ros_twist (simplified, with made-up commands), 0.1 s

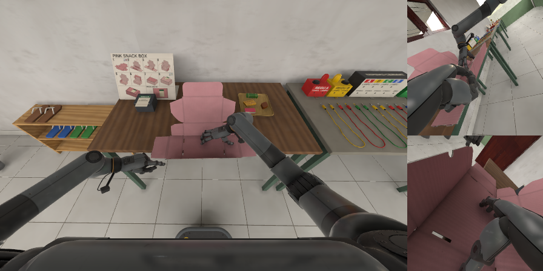R 579 -76 779, 6 1 -100, 8 100 1, 96, tips 17 -37 106, 32 130 106, 6 132 107, -20 131 104. L 408 248 812, 16 -34 -93, -39 84 -38, 0, tips 35 -77 95, 30 -110 121, 6 -40 65, -13 -38 59. Base. Head 0 52. Camera 122 0 1425, 62 0 -78, 0 -100 0

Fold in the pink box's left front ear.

right_twist: {linear: {x: 0.000, y: 0.000, z: 0.000}, angular: {x: 0.00, y: 0.00, z: 0.00}}
right_gripper: {position: 0.096}
right_thumb: {thumb_x: 0.000, thumb_y: 0.000, thumb_z: 0.000}
right_index: {index_x: 0.001, index_y: -0.014, index_z: -0.001}
right_middle: {middle_x: 0.000, middle_y: 0.000, middle_z: 0.000}
right_ring: {ring_x: 0.000, ring_y: 0.000, ring_z: 0.000}
left_twist: {linear: {x: 0.076, y: -0.037, z: -0.054}, angular: {x: 0.03, y: -0.01, z: -0.06}}
left_gripper: {position: 0.000}
left_thumb: {thumb_x: 0.000, thumb_y: 0.000, thumb_z: 0.000}
left_index: {index_x: 0.000, index_y: 0.000, index_z: 0.000}
left_middle: {middle_x: 0.000, middle_y: 0.000, middle_z: 0.000}
left_ring: {ring_x: 0.000, ring_y: 0.000, ring_z: 0.000}
cmd_vel: {linear: {x: 0.000, y: 0.000}, angular: {z: 0.00}}
head: {pan: 0.00, tilt: 0.00}
